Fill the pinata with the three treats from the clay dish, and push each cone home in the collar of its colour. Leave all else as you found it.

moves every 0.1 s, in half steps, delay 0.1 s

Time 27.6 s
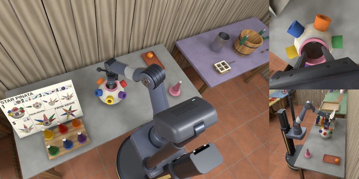C559 R491777420500600500499500600054e541671371

hold
hold
hold
R503478499
R504454502500498500500
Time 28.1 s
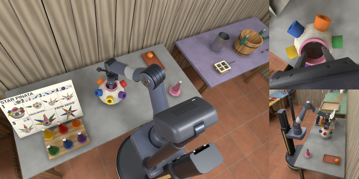C559 R491777420501600500498500600054e541670370

R514434516502494501500
R529428535503486499500
R550444564505476496500
R571470588507466495500
R582494598508462493500
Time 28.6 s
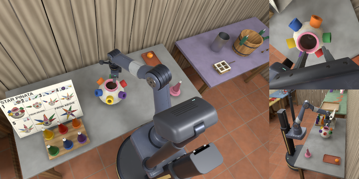C559 R499761431502600503484497599054e549667370

R583506601508462493500
R582514603508462493500
R583518601509462491500
R584522599509462491500
R581524600511462492500
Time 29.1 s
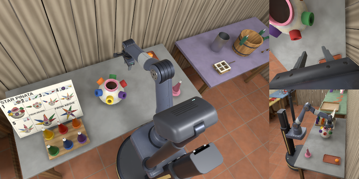C559 R522763459506599511449493586054e554672383

R581524600511462492500
R583526601512460490500
R581528600513462489500
R579530599513462489500
R580532602513462489500
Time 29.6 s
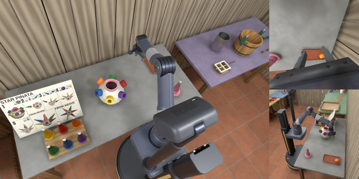C559 R545770486508597523421492561054e561682398

R580536602513464489500
R575542599514466487500
R571550597514468487500
R560564589513474489500
R548574577509480491500
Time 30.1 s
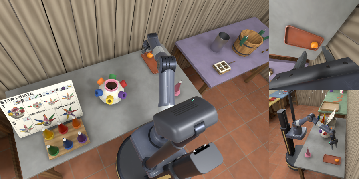C559 R567781513510593536405498531054e569701414

R529570553506488496500
R512558533
R501532516503498499500
R498512504
hold
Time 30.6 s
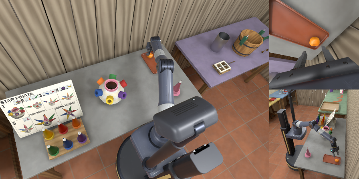C559 R572795524509591539403500523054e571714420

hold
hold
R498516504500502500512
R495534509
R496546512
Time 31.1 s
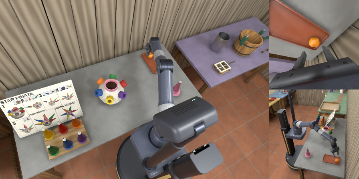C559 R572799525510591539403500524066e571717422

R499548515
R502548517
R502546517
R503538515
R504532513
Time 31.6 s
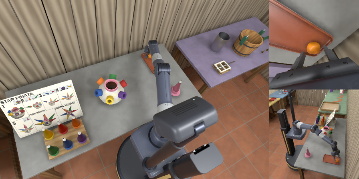C559 R572811529510591539403500524066e571732425

R503524511
R502516505
R501506503
hold
hold
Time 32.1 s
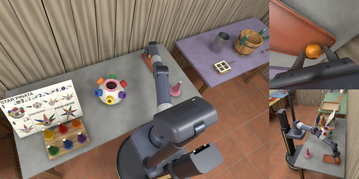C559 R572815531510591540403500524066e571738426

hold
R501500498500500500475
hold
hold
hold
hold
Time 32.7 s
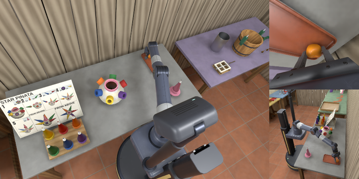C559 R573815531510591539403500524050e571738426

hold
hold
hold
R500474500500500500490
R499446497
R490420488497500501500
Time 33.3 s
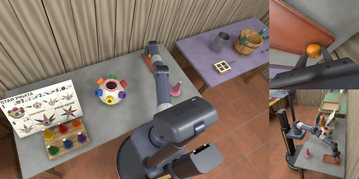C559 R572809531510591540403500524048e571734426

R481410477493500501500
R463408454488498501500
R447416432484498501500
R434424419482496500500
R431438411482496500500
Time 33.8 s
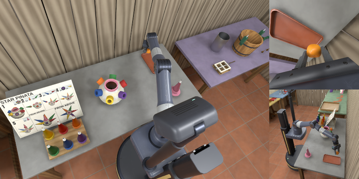C559 R561786517509595529403502522048e566710418

R430446408482496500500
R427448406481494502500
R427450406484494501500
R426452403486496502500
R426454403486494502500
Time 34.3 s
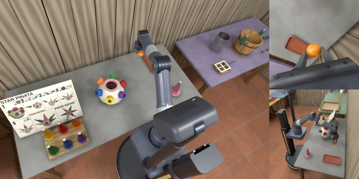C559 R541772492507598516402504517048e558690404

R428456404486494502500
R426456403488494501500
R426458403490494502500
R426458403492492503500
R427460402492492503500
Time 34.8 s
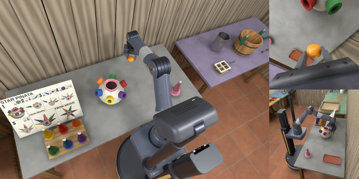C559 R520759466505600507401504510048e552677388

R427462402492492503500
R425466401494492504500
R424470403494492504500
R426480403494492504500
R430504405495492504500
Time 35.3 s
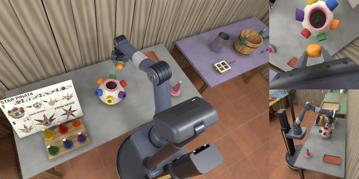C559 R500751439502600502400502503048e548669373

R438528414495492504500
R460546446
R482554477499498502500
R498536495
hold
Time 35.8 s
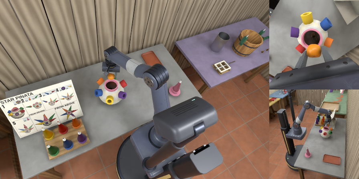C559 R490761426501600500400501499048e544669370

hold
hold
R500500500
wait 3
R503514486
R504528471
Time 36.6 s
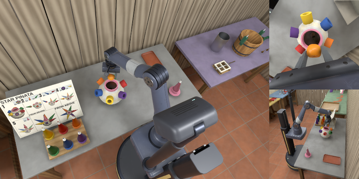C559 R490762425500600500400500499048e544669369

R506536467
R505540473
R503542486
R503542495
R500536500
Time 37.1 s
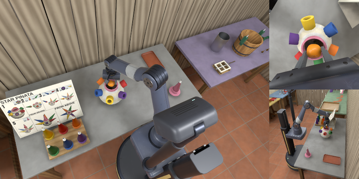C559 R491773420500600500400500499048e542669369

R500528500
R500520500
R502512501
hold
R501502498
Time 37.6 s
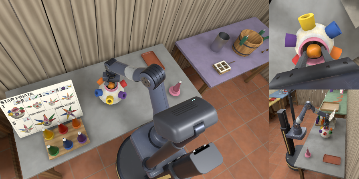C559 R491778420500600500400500499048e541671371

hold
hold
R502500501500500500514
R502500501500500500505
hold
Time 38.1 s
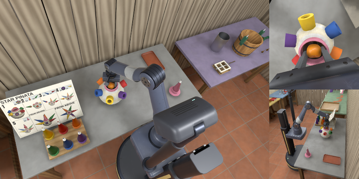C559 R491778420500600500400500499053e541671371

hold
R501496498
R501468498
R503444499
R502458501
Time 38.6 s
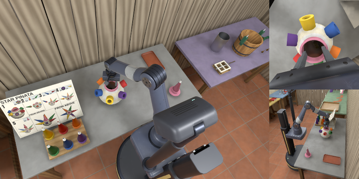C559 R491771420500600500400500499053e543669368

hold
R500500500
hold
hold
R498470495502506501523
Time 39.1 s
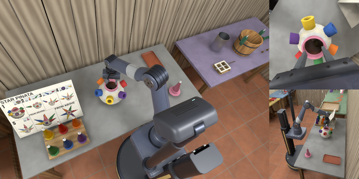C559 R491769420500600500400500499053e543668368

R497442485505514503500
R494444463517532506500
R489464443525552508500
R486486432527558514500
R485502434525556517500
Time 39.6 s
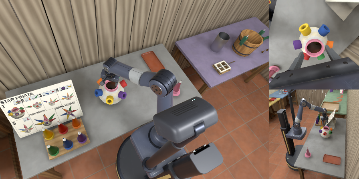C559 R488758408496598518406490533076e551661354

R486512435520552522500
R486516435519550525500
R486518432515546528500
R485520434512540529500
R486522435509538531500
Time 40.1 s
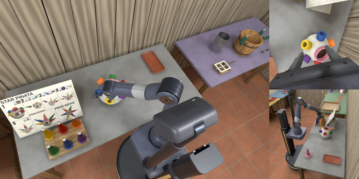C559 R484762390486591538434463565076e556658343

R486522435505536534500
R486522435502534535500
R486522435498532535500
R486522435495528536500
R486522435493526535500
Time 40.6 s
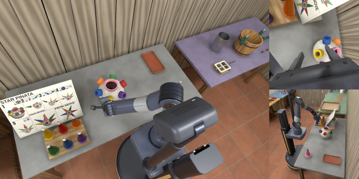C559 R480768372471584546472446579076e555658338

R486522435489526535500
R485522434487524534500
R485522434484522535500
R486522435483520534500
R484524435480518535500
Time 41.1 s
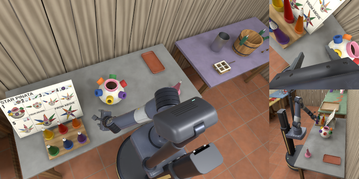C559 R476774353455577545507453588076e551660332

R482526435478518534500
R484526435477516531500
R481526436475514532500
R477530439471514530500
R471536442470514527500
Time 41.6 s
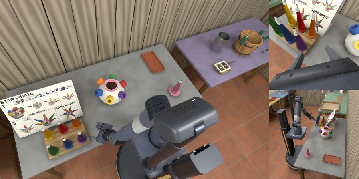C559 R470782335439570537532479592076e541664324

R458546456471512526500
R450556470474510520500
R453552491485506512500
R462542508
R479522510497500501500
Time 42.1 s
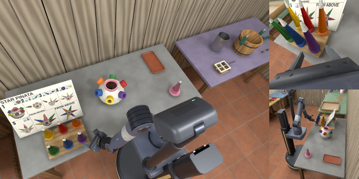C559 R458795329432567530540500591076e523675319

R494506504
R501500503
hold
hold
hold
R490516502
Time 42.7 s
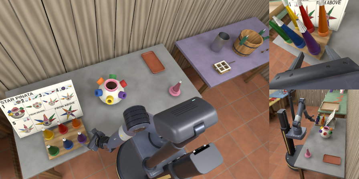C559 R457796330432567530540500592076e522676319

R480530503
R473538509
R471536512502500501500
R471532512
R476526512
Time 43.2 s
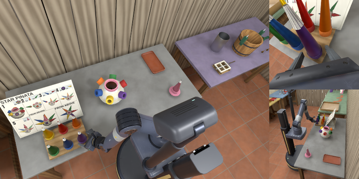C559 R450805332432567530540500591076e513684319

R482518509
R488512505
R494508504
R499502502
hold
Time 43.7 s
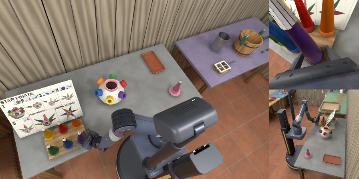C559 R447808334432567530540500591076e510687320

hold
R502500501500500500464
hold
hold
hold
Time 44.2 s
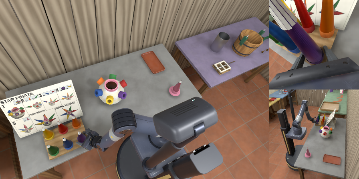C559 R447808334432567530540500591057e510687320

hold
hold
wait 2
R500478500
R502454501
R507438504497504501500
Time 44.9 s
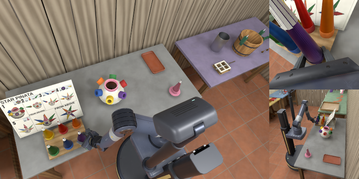C559 R447804334432566530540500591055e513683321

R512432511493512501500
R535430529479530501500
R561434547465550502500
R580448559459564506500
R587464563456572507500
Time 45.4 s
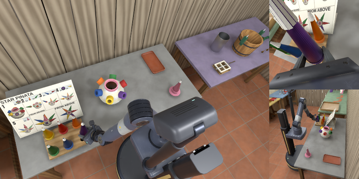C559 R457786341440571535564517575055e533667328

R593476564456576507500
R596482563456576507500
R597486561460576508500
R598488559460578508500
R597490557461578509500
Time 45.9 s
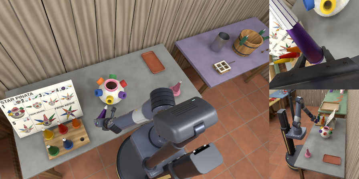C559 R482779357461583539591542503055e553659336

R595490556463578510500
R594492553465580511500
R594492553467582512500
R589492550469580513500
R585494548470580514500
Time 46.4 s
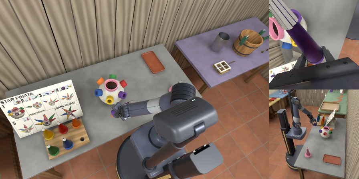C559 R507776372477592532558539428055e573656337

R582496547470582514500
R576498548471582517500
R567500548471582517500
R555504551471580517500
R532516557474576516500
